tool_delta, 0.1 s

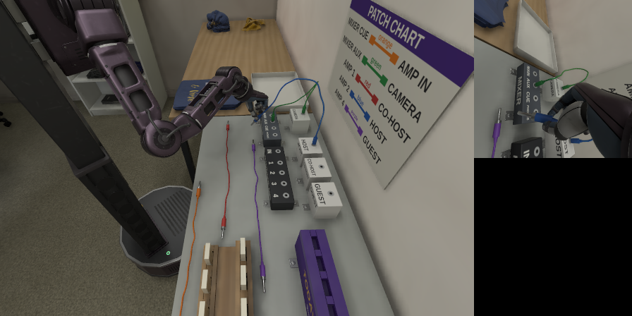R 56 473 654, 22 96 -18, 66 -1 75, 1, tips 12 30 104, 13 50 105, 5 37 55, -8 34 48, -18 34 43. Base. Camera 630, -3 72 69, 100 4 0

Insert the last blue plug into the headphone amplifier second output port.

R460480505499480499499t502519492i503481492m500500499r500501499l500500500 B500500500
